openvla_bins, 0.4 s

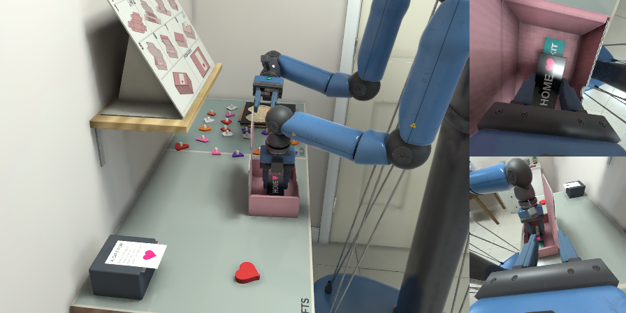R 92 -152 1352, -18 77 -61, -98 -12 13, 40. L 119 77 1267, 1 77 64, 100 4 -7, 48. Base. Camera 704, 1 -88 -47

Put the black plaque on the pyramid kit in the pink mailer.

128 128 128 128 128 128 109 128 136 132 129 129 127 165 128 128 128
